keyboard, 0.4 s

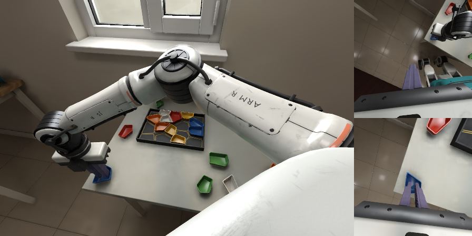R -271 492 196, 0 100 0, 100 0 5, 12. L -382 195 7, 0 100 0, 88 0 47, 0. Base. Head -28 46. Camera 516, 0 72 70, 100 0 0

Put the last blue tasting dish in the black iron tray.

R> r13 z10
